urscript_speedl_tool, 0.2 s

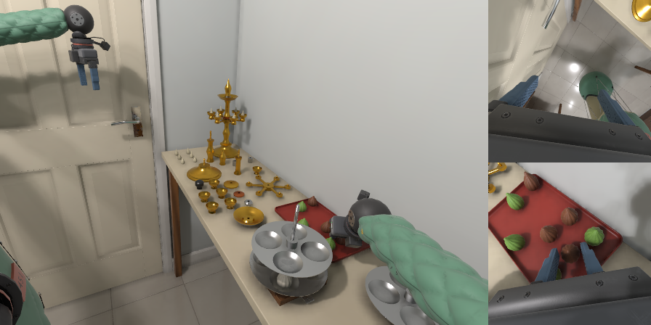R 321 493 621, 9 77 64, 99 0 -13, 40. L -557 163 998, 0 100 0, 73 0 -68, 110. Base. Camera 521, 3 40 91, 100 -6 0

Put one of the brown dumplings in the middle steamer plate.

speedl(in_tool([-0.002, 0.001, 0.002, 0.00, 0.00, 0.00]), a=5) # right
rq_move(185) # right
speedl(in_tool([0.000, 0.000, 0.000, 0.00, 0.00, 0.00]), a=5) # left
rq_move(0) # left
set_base([0.000, 0.000, 0.00])
